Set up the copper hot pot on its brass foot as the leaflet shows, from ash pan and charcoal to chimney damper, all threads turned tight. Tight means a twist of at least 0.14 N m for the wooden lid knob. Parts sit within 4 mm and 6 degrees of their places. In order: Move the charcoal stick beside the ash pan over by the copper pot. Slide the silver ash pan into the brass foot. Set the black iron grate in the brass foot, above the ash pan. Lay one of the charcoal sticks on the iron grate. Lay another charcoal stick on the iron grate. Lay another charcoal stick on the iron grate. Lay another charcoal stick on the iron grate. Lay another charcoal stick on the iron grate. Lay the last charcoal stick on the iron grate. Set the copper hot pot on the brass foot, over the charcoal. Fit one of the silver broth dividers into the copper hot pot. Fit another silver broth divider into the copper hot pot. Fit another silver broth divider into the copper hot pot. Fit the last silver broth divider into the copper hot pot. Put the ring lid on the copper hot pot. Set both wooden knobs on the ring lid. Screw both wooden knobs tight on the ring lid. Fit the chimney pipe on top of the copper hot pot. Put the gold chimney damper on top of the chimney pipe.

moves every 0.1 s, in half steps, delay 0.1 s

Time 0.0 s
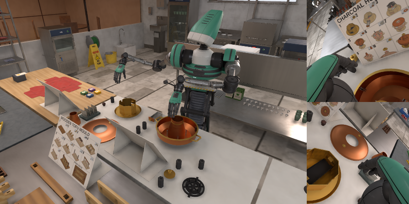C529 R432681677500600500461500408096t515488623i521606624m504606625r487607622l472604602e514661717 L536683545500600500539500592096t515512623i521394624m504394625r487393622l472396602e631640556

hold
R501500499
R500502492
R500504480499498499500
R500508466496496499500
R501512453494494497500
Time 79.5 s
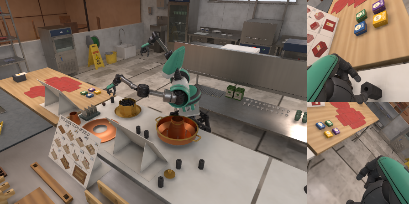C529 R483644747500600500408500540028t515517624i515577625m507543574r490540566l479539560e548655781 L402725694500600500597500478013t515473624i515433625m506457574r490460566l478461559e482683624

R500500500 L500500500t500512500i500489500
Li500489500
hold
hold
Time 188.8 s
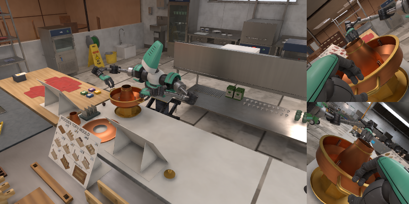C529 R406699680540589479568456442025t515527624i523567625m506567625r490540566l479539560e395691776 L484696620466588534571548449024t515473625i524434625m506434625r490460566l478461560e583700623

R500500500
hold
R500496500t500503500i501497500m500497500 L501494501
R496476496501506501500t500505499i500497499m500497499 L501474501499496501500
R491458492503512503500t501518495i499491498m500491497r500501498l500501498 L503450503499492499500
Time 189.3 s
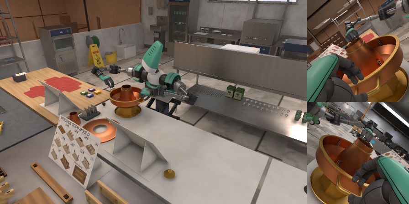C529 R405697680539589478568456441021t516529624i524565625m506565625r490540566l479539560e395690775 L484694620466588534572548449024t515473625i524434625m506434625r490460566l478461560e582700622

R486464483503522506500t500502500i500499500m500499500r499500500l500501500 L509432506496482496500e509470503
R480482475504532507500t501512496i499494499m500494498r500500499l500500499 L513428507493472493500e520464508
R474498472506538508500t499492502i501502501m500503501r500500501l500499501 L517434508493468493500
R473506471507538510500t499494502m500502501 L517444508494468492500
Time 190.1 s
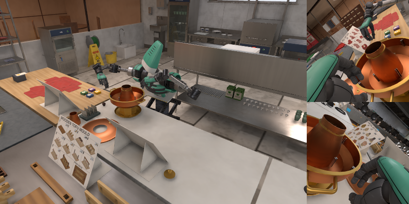C529 R395696669520595474539468414017t515531625i524562625m506563625r490540566l478539560e396688776 L489673621467593514591535478024t515473625i524434625m506434625r490460566l478461560e588690625

R474516469510538507500 L514456508497468489500
R473516468510538507500 L514456508497468489500
R473518468510538504500 L513456507497466489500
R473518468510538504500 L513458507498468487500
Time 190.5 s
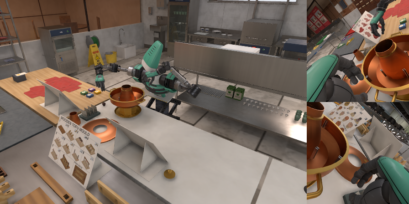C529 R389699663509597477515476404017t515531625i524562625m506563625r490540566l478539560e395686774 L492664623472596505596528499024t515473625i524434625m506434625r490460566l478461560e587685625

R473516468510538504500 L513458507498468487500
R473516468510538504500 L513458507500468489500e479456502
R473516468511538503500 L513456507500466489500
R473518468513538501500 L514456508501468487500
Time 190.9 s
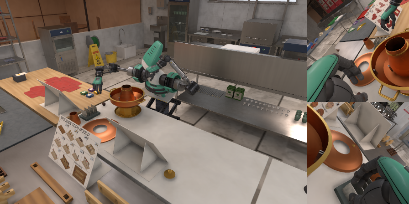C529 R382704656501599484486484402017t515531625i524562625m506563625r490540566l478539560e395683767 L495655624481598498595519525024t515473625i524434625m506434625r490460566l478461560e582676625

R471518466511538500500e500476458 L513458507501468487500
R471520466511538500500 L511460506501468487500
R471520466511536500500 L513456507503468489500
R471528469510536498500 L513460507504468487500
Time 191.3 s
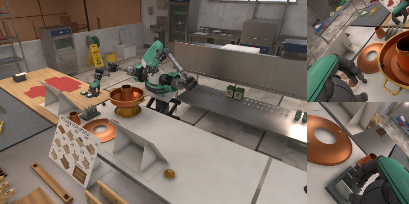C529 R377707650499600491464491407017t515531625i524562625m506563625r490540566l478539560e395679760 L498647625489599497589511544024t515473625i524434625m506434625r490460566l478461560e578668626

R470536468510536498500 L513460504506468489500
R471544469510536498500 L510460504504470490500e476456519
R480552478508526497500e504500459 L510466504503474491500e485458521
R490552487504514499500 L509476503501482493500e490468518
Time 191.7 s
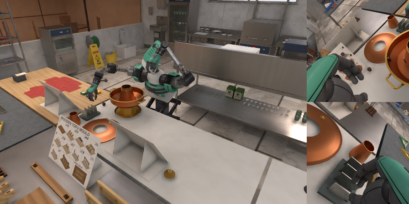C529 R371715643500600499442499419017t515531625i524562625m506563625r490540566l478539560e395678749 L501639626497600499578503563024t515473625i524434625m506434625r490460566l478461560e572659628

R496530496 L506486503501490496500e497482511
hold
R501500501
hold
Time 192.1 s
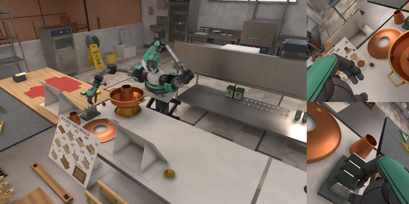C529 R370721643500600500439500421017t515531625i524562625m506563625r490540566l478539560e395679746 L502637626500600500574500568024t515473625i524434625m506434625r490460566l478461560e571655631

hold
hold
hold
L500500500
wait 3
R499516499500502500500
R496534496503502500500
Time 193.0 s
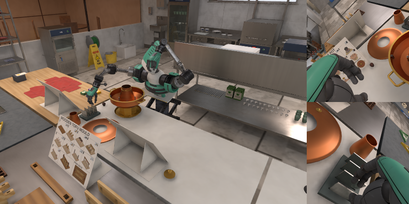C529 R370721643500600500439500421017t515531625i524562625m506563625r490540566l478539560e395679747 L502637626500600500574500568024t515473625i524434625m506434625r490460566l478461560e571655631

R497544497
R499538499
R500524500
hold
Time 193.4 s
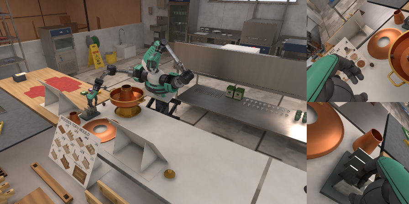C529 R370729642500600501438501421017t515531625i524562625m506563625r490540566l478539560e395682746 L501637626500600500574500568024t515473625i524434625m506434625r490460566l478461560e571655631

hold
hold
Rt500504500i500498500m500498500
Rt500506500i500496500m500495500
Rt500506500i500496500
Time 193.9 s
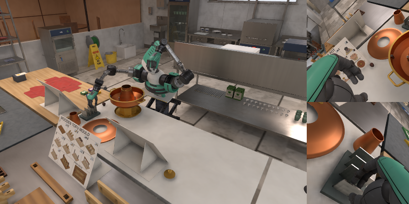C529 R370729642500600501438501421016t515531625i524562625m506562625r490540566l478539560e395682746 L502637626500600500574500568024t515473625i524434625m506434625r490460566l478461560e571655631

Rt500506500i500495500m500495500
Rt500505500i500495500m500495500
Rt500506500i500495500m500495500
Ri500495500m500495500
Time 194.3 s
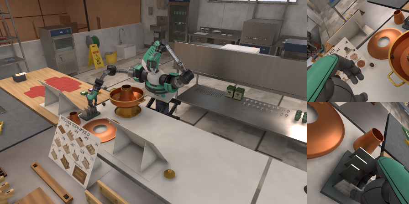C529 R370729642500600501438501421003t515539625i524557625m506556625r490540566l478539560e395682746 L502637626500600500574500568024t515473625i524434625m506434625r490460566l478461560e571655631

Rt500503499i500499500m500499500
R501492501t501511496i499496498m500496498r500500499l501500499
R500470500t502519492i498493497m500493496r500500497l501500497
R500440500t503523490i497490496m499490494
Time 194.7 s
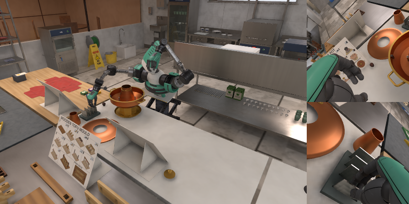C529 R370729642500600501438501421000t515540625i524554626m506555626r490540566l479539560e395682746 L502637626500600500574500568024t515473625i524434625m506434625r490460566l478461560e571655631

R501410499i497490496r500500497e508468494
R504392496500496500500t502521491i497489495m499489494r500500497l501500497e513458487
R508386486500490500500e517460474
R511392474500486500500r500500497e521462464
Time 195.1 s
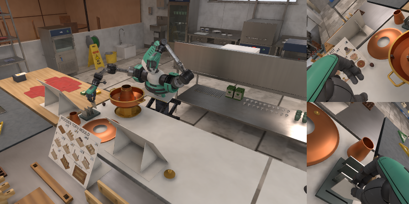C529 R370713642500600501439501421000t515542624i523554625m506554625r490540562l479539556e396677744 L501637626500600500574500568024t515473625i524434625m506434625r490460566l478461560e571655631

R518408459500476500500r500500497l500500498
R525418449500468500500
R539436454500464500500
R555444467499462501500r500501498l500501498
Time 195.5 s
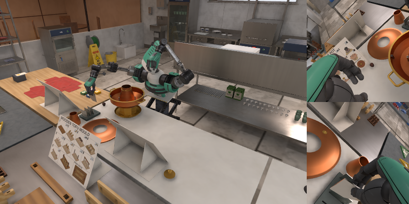C529 R373693634500600501453501412000t515542624i523554625m507554625r490540559l479539553e401670734 L501637626500600500574500568024t515473625i524434625m506434625r490460566l478461560e571655631

R571448488499462501500
R582448508499462501500
R591452527500466500500i498490496r499501499l500501499e497482528
R595456540499468499500e492486540
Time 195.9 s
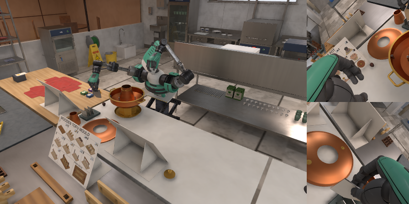C529 R387682630499600501478500402000t515542624i523554625m507554625r491541557l479540552e404667730 L501637626500600500574500568024t515473625i524434625m506434625r490460566l478461560e571655631

R595462549499472499500e490486541
R592466551501474499500r500502499l500501500
R591480553501476499500
R584496549501478499500
